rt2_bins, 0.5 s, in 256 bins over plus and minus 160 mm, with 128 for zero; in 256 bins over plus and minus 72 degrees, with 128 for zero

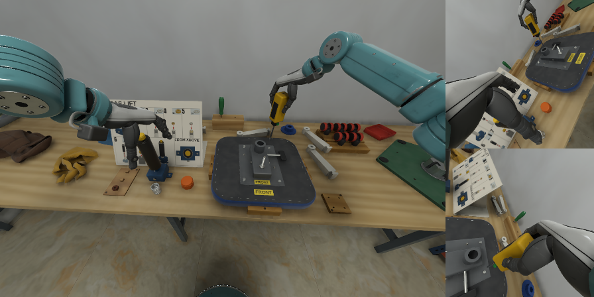R 676 -210 1069, 2 0 -100, 80 60 2, 34, tips 26 20 124, 23 71 125, 5 66 124. L 431 182 1079, 0 0 -100, -91 41 0, 96, tips 15 12 123, 21 -106 124, 4 -106 125. Base. Camera 161 1 1338, 72 1 -69, 1 -100 0

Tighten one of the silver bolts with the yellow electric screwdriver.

0 73 169 163 128 128 119 202 127 128 129 128 127 128 128 129 129 128 128 128 128 128 128 0 128 128 128 128 128 128 128 128 128 128 128 128
